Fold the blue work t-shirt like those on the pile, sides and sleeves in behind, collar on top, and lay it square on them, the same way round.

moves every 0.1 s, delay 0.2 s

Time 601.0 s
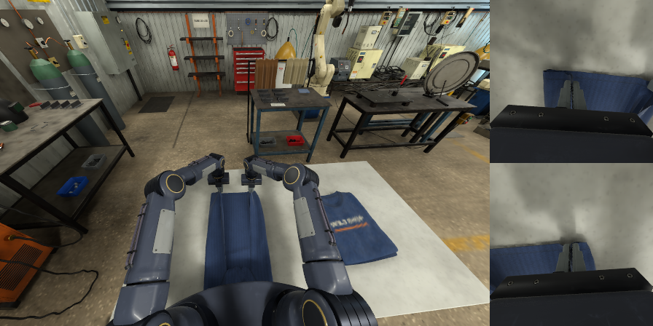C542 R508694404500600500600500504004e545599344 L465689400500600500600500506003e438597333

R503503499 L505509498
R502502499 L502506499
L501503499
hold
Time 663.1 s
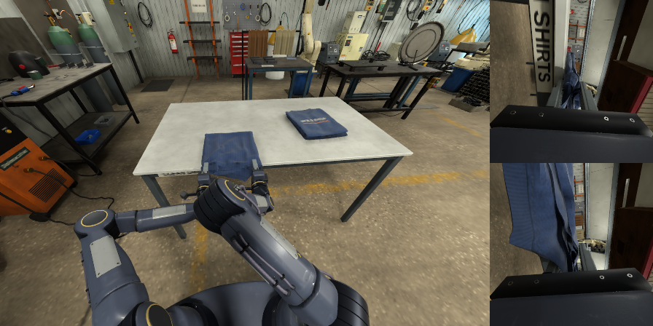C542 R510633402489497599500400497027e485574304 L453633396489497599500400497027e388617312

R501500499500500500495 L501499499500500500495
hold
R500500500500500500495 L500499499500500501495
hold
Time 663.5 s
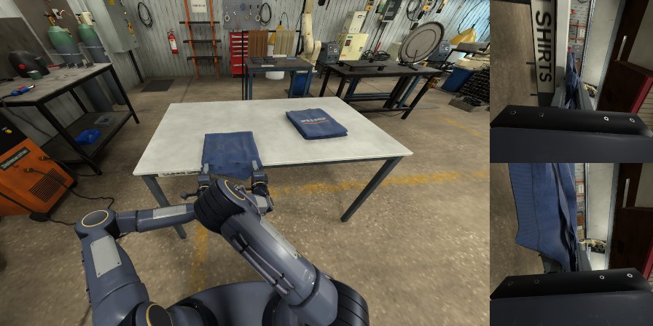C542 R510633402489497599500400497017e485574305 L453633396489497599500400497017e388618312

R501499499500500500497 L501499499500500500496
hold
R501499499501500500497 L501499499501500500497
hold
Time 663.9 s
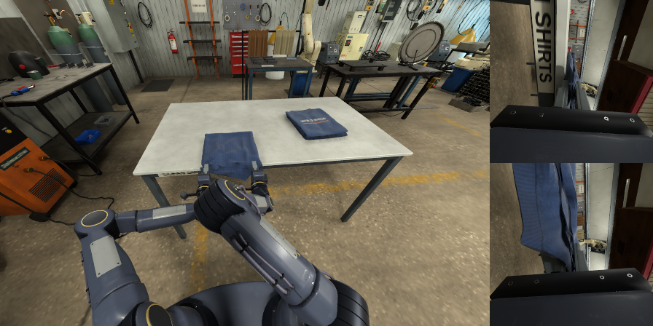C542 R510633402489497599500400497009e485574305 L453633396489497599500400497011e388618312

L500500500500500500497
L501499499500500500505
hold
L501499499
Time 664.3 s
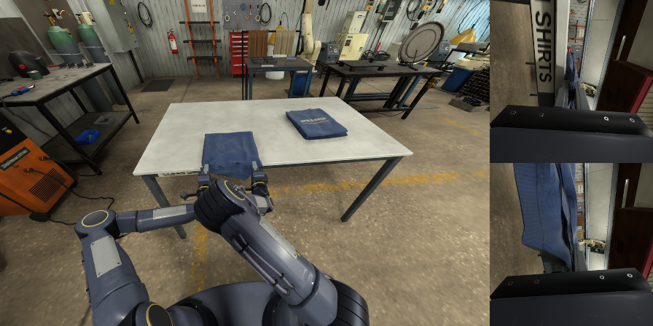C542 R510633402489496599500400496008e485575305 L453633396489496599500400496009e388618312

hold
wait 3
R501498499498500500500 L501498499498500500500
R501497500497500500500 L501497500497500500500
R501496500495500500500 L500496500495500500500
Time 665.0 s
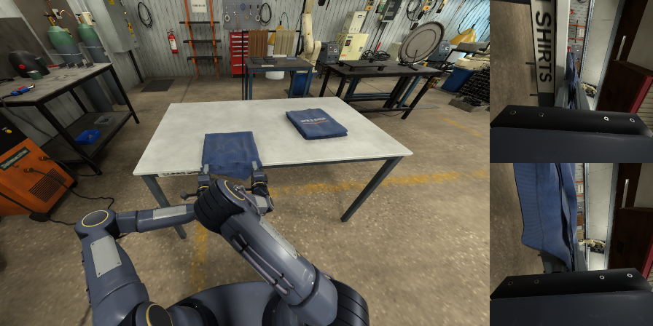C542 R510634402489497599500400497008e485575305 L453633396489497599500400497010e388618312

R501497501493500500500 L500496501493500499500
R501499500492500499500e535468508 L500495501493500499500
R501500501493500499500e566455522 L500496501494500500500
R501500502494500500500e591457531 L501496502494500500500
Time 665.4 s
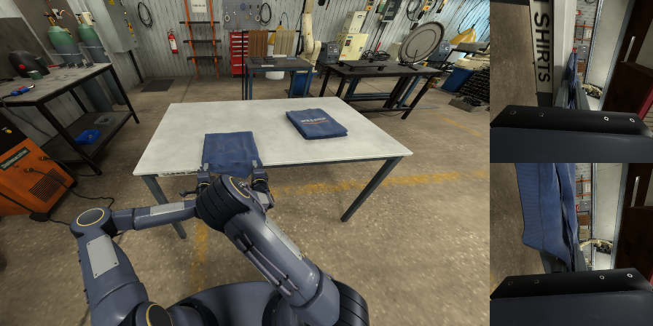C542 R510633403490507599499400507008e493565305 L453632397489506599499400506010e388613312

R499493505494500500500e600467529 L500496504493500499500
R500488512493499499500e583481518 L499496511492500499500
R499487520493499499500e546490506 L498497516491500499500
R499487528495500499500 L497497519491500499500
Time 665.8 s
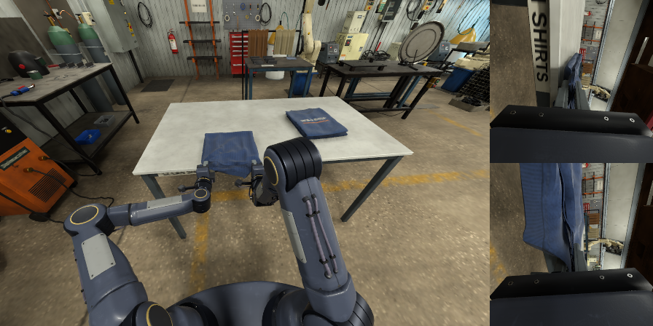C542 R510633403490517598499401517008e521552314 L452630399489515598498401515010e387609312

R499485535496500499500 L496498520490500499500
R500501501500500500500 L500501500500500500500 B500500500
R500501501504500501500
hold
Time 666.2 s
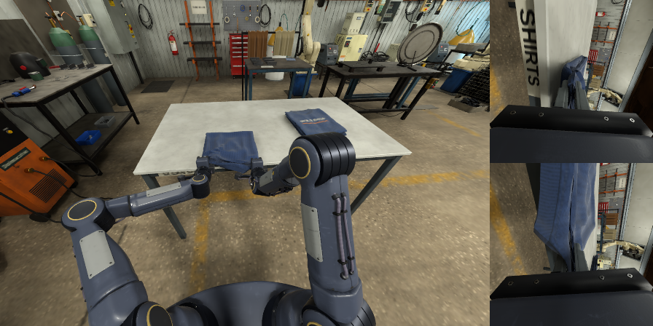C541 R510631405491531595497405530008e534547312 L451629405489525596497403525010e389604313

hold
hold
hold
hold
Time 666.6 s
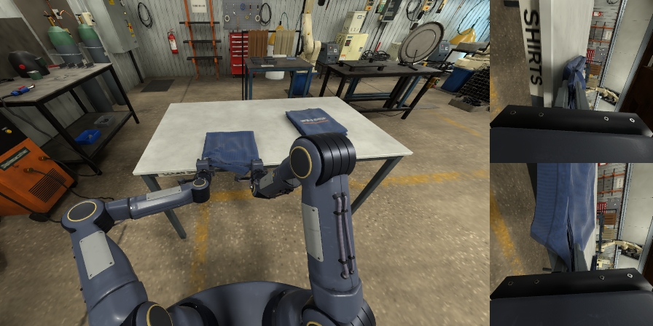C542 R509634404490531595497405531008e534548313 L452629403490522597497403522010e389605313

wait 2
R502497502501500499500 L501498499
R502494500 L501497499499500500500
R502490499 L501495498498500500500
R501488497 L501492498497500500500
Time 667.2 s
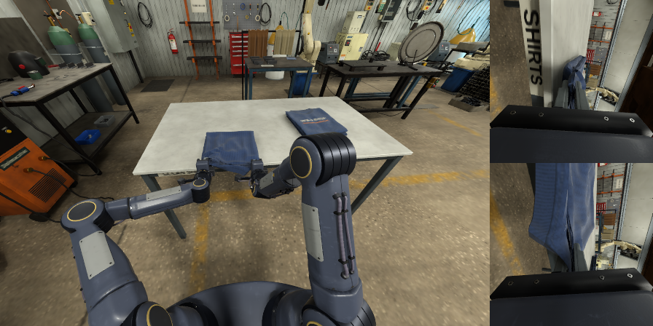C542 R510632404490530595497405530008e535547312 L452629403489523597497403523010e389604312

R501486498499500500500 L500490498496500500500
R501484500497500499500 L500488498495500500500
R501483502496500499500e502490486 L500488498495500500500
R501483503496499500500e501491486 L501487499494500499500
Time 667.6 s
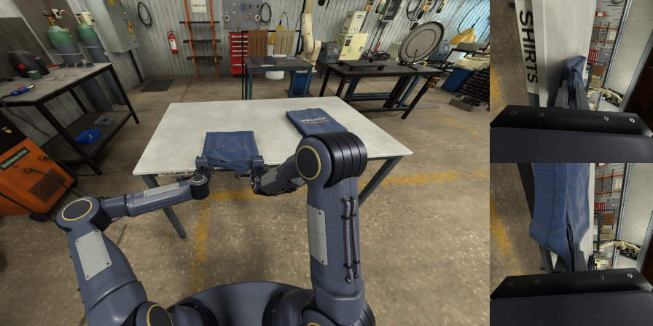C542 R510628404490531595496405531008e536545310 L452626403489527596497404527010e389601312

R501485504494500499500e500492487 L501488500492500499500
R501486505492500499500e497493486 L501487501490500499500
R500487507490500499500e490494487 L500487501489500499500
R500487508490500499500 L500487502489500499500
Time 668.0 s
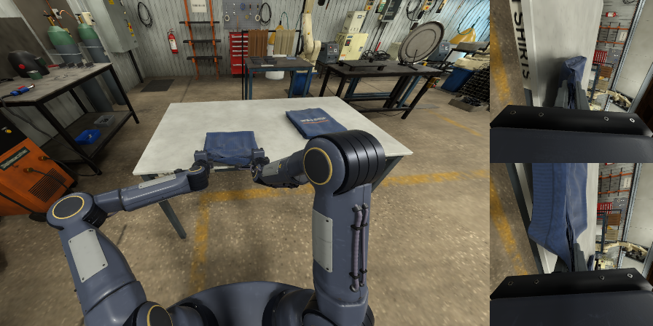C542 R510621405490538592495408538008e537541303 L452621403490537592496407537010e389594311

R499487508491500499500 L500487502489500499500e506489501
R500489508491500499500 L500488502489500499500
R500488507490500499500 L500487502489500499500
R500487505490501499500 L500488503489500499500
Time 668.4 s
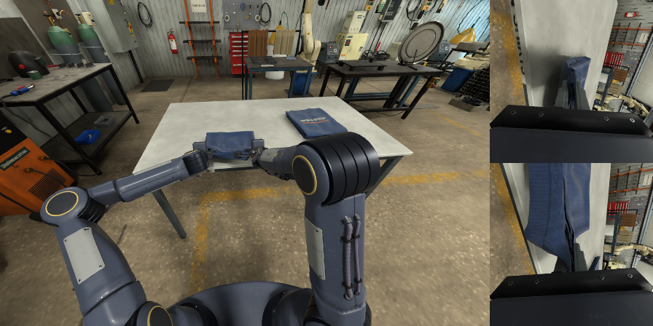C542 R510616409491551586494414551008e530539298 L452616404491552585495414551010e392588311

R499488504489501499500 L500489502489500498500
R500489505489500498500 L500489502489500499500
R501490505489500498500 L500490502490500499500
R502491504489501499500 L500490503490500499500
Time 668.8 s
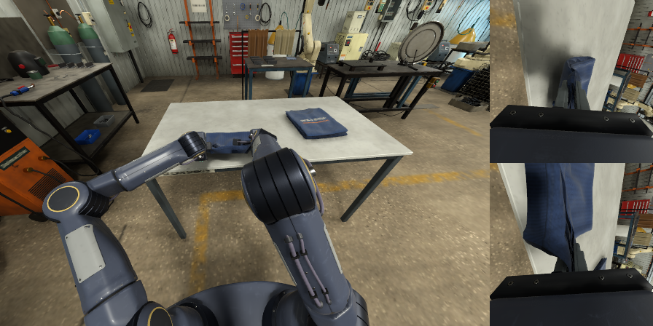C542 R509610412492565576492424565008e508546294 L452611406492566574493425566009e397583312

R501491504489501499500 L500490503489500499500
R501490504489500499500 L501489503489500499500
R501490504489500499500 L501490503489500499500
R501490504489500499500 L500490503489500499500
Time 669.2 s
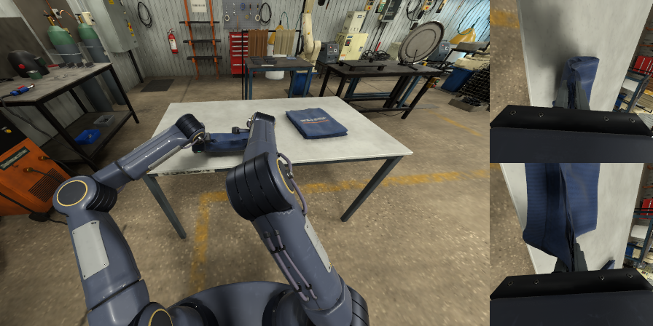C542 R509607414493576564492436576008e505551299 L451607407493577563492437577009e403581316

R501490504489500499500 L499490503489500499500
R501490503489500499500 L500490503490499499500
R500492503491500499500 L500491503491499500500
R500493502492500499500 L500492502492500500500
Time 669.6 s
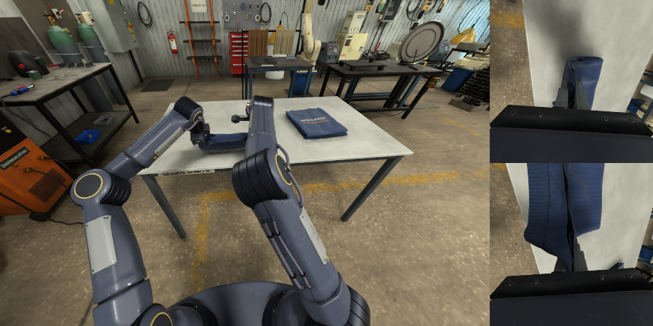C542 R509603416495586551491449585008e507555308 L451603409495587550491450586009e411579320

R501494501494500499500 L500494501494500499500
R501496500495500500500 L501495501496500499500
R500497500 L500497500498500500500
hold
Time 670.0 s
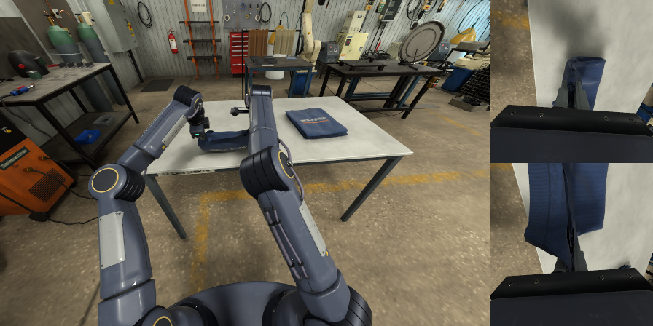C542 R509601417496590543490457590008e510558313 L451601410496591542490458590009e418578322

hold
hold
hold
L501499499499500500500
R501499498
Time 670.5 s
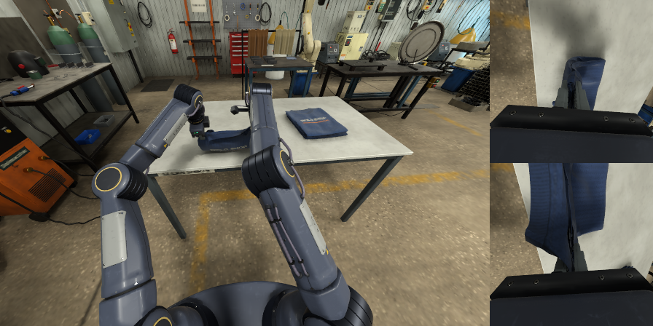C542 R509600418495591542490458590008e511559315 L451601410495591541490459591009e419578322

hold
R501499498
hold
hold
hold
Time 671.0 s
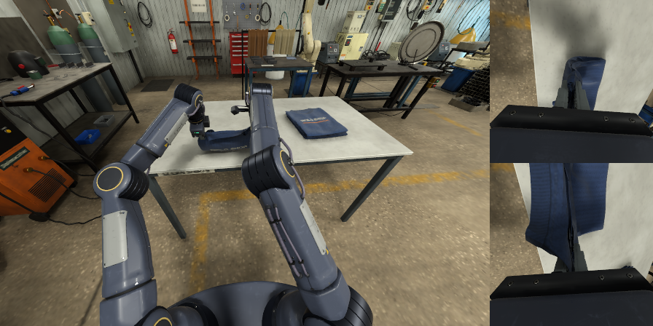C542 R509600417495591542490458590008e511559315 L451601410495591540490459591009e420578323

R500497499e501498502 L500496499e500500501
R500493499e501494502 L500492499e500496501
R501487498e501489502 L501488498e500490501
R501483498e500486502 L501484498e501485501
R501479499e501482502 L500479499e501481501
R500476499e501480503 L500475499e502478501
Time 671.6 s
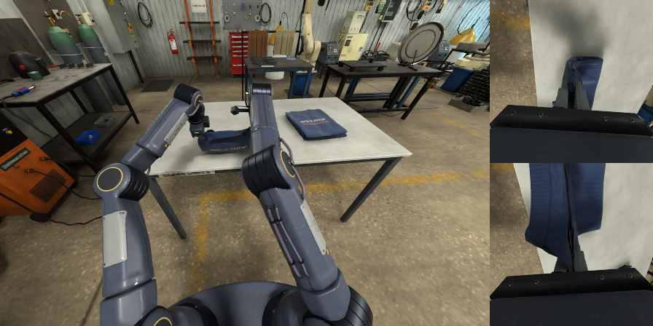C542 R509601417495591542490458590008e511559315 L451601410496591540490459591009e420578323

R501471499e502479503 L501471499e504475500
R501471498e502479503 L501471499e504475500
R501475499e502479502 L500474499e502477501
R501476499e502479502 L500476499e501478501
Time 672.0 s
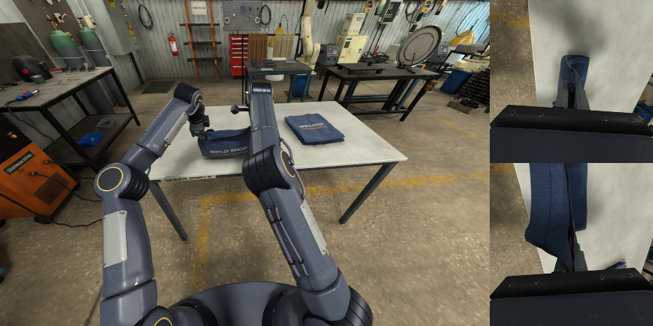C542 R509599417495591542490458590008e511559315 L451600410496591540490459591009e420578323

R501477499e501480502 L500477499e501479501
R500477498e501480502 L500476498e501478500
R500479498e500481502 L500479498e500480500
R500478499e501481502 L500478499e501480501
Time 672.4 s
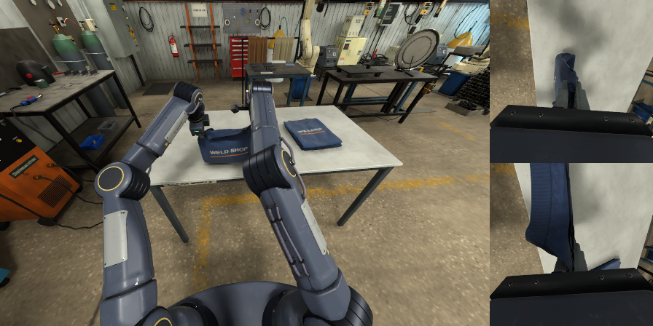C542 R509599417495591542490458590008e511558315 L451599410496591540490459591009e421576323

R501477499e501480503 L501477499e502479501
R501477499e501480502 L501476499e502478501
R501477498e501480502 L500477498e501479501
R500476498e501480502 L500476499e501479501
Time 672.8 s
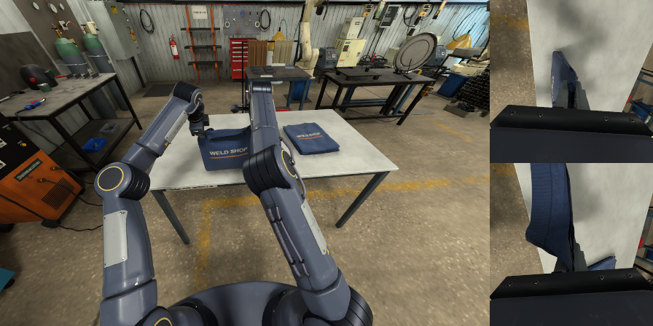C542 R509599417495591542490458590008e512559315 L451599410496591540490459591009e421577323

R501477498e501480502 L500477499e501479501
R501478499e501480502 L501478499e501479501
R501478499e501480502 L501478498e500478500
R501478498e501481502 L500478498e501479500
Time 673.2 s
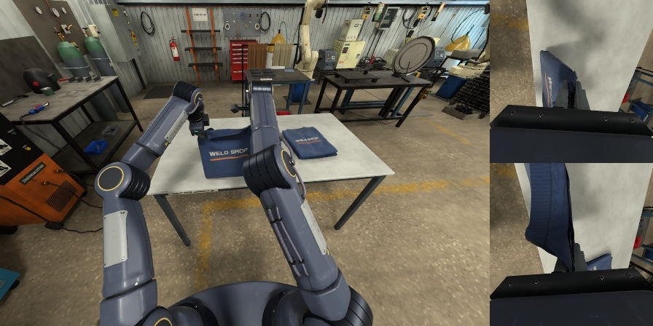C542 R509599417495591542490458590008e511559315 L451599410496591540490459591009e421577323

R500477498e501481502 L500477499e501480501
R500478499e501481503 L501478499e501480501
R501478499e501480503 L501477498e501479501
R501479498e500480502 L500478498e500479501
